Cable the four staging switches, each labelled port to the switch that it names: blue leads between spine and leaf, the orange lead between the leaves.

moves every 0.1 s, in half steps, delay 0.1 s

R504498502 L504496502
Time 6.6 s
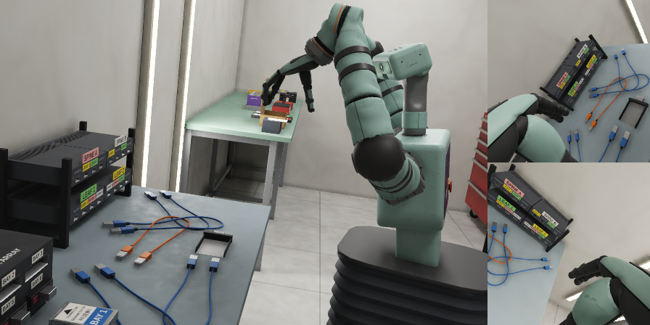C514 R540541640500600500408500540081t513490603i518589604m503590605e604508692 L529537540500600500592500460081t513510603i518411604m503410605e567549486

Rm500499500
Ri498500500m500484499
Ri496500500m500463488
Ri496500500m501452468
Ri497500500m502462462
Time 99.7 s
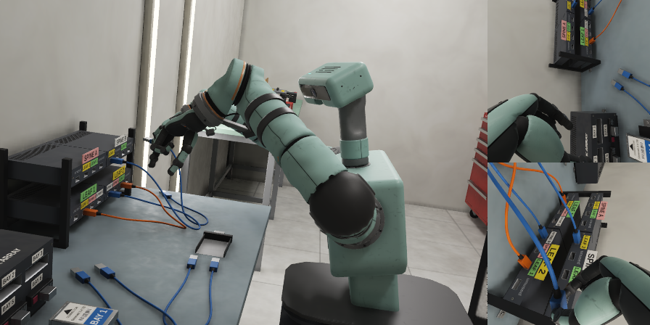C514 R444590660441571540445501417006t513525604i514551605m505537553e544588683 L470564484466587463573500432026t513487605i513434606m505463562e541557431

R506500402498476499500
R501518407498474499500t503515495
R493546425500474500500
R484570447499476502500
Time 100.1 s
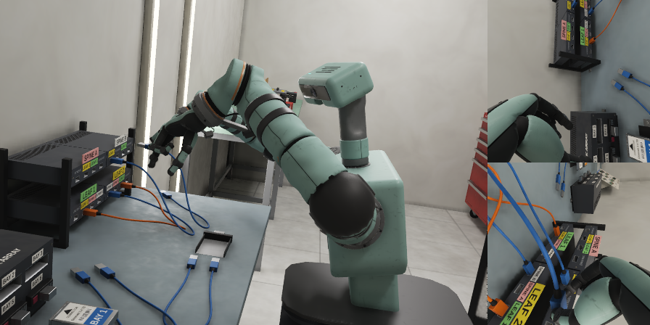C514 R443592639435571528461501408006t513525604i514551605m505537553e538590680 L470564484466587463573500432026t513487605i513434606m505463562e541557431

R478586475497476501500
R476592496498476499500
R477588503500478500500
R478578506500482500500
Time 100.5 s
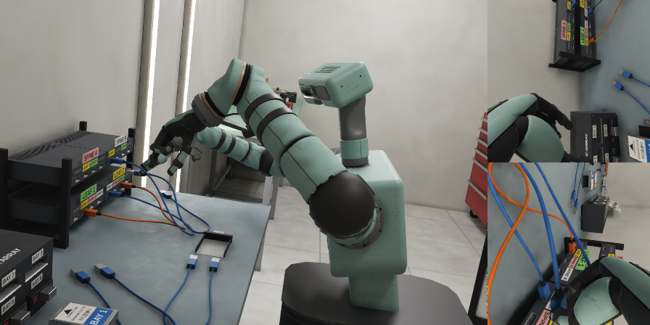C514 R438612634431571515479500402006t514525604i514551605m505537553e535602676 L470564484466587463573500432026t513487605i513434606m505463562e541557431

R483560504500490500500
R490542502
R497518501
R502502501
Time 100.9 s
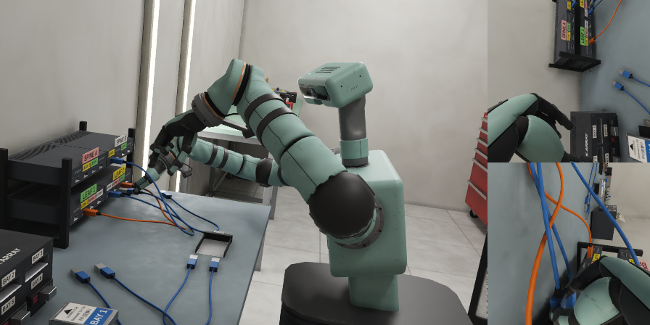C514 R434625635431571510485500401006t514525604i514551605m505537553e533610672 L470564484466587463573500432026t513487605i513434606m505463562e541557431

hold
hold
R497494501
R492490503
R490492502
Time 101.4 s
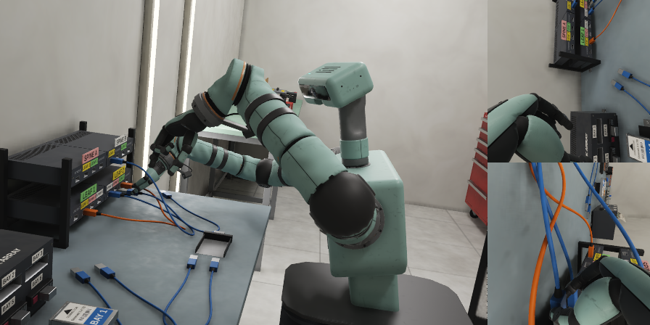C514 R434625635431571511485500401006t514525604i514551605m505537553e533610672 L470564484466587463573500432026t513487605i513434606m505463562e541557431

R490494502
R488496503
R484498506
R482498505
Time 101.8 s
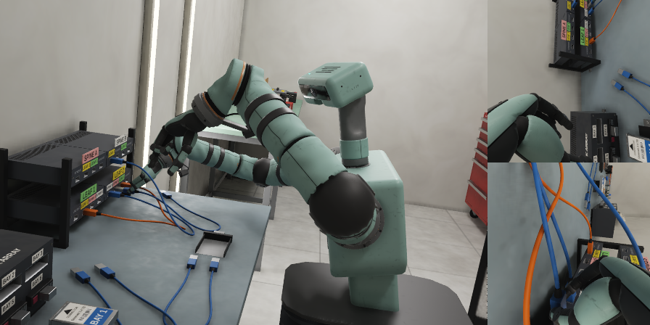C514 R430624635431571511485500401006t514525604i514551605m505537553e531610670 L470564484466587463573500432026t513487605i513434606m505463562e541557431

R483496504
R488498503
hold
hold
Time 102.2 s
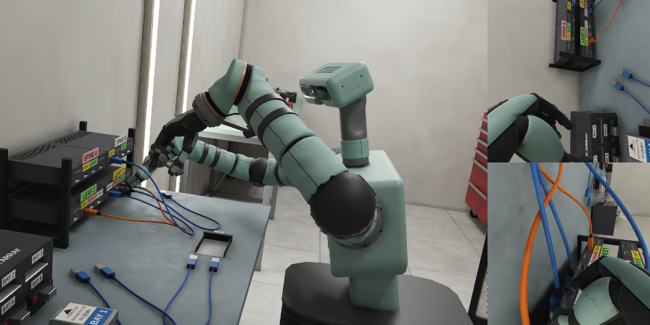C514 R427624636431571510485500401006t515526604i514552605m505537553e528609668 L470564484466587463573500432026t513487605i513434606m505463562e541557431

hold
R502498501t500508498i500492498
R504498500t500499500i500499500
R511498500i500501500
R518498499t501498500i501501500
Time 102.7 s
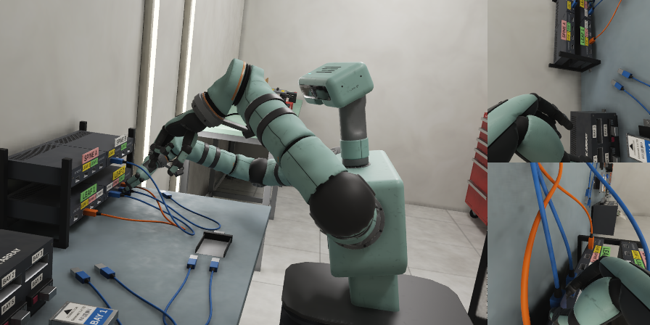C514 R427625636431571511485500401008t514524604i514553605m505537553e528609668 L470564484466587463573500432026t513487605i513434606m505463562e541557431

Rt501498500i501502500
R509496500t500497500i500502500
Rt500498500i500502500
Rm500500502
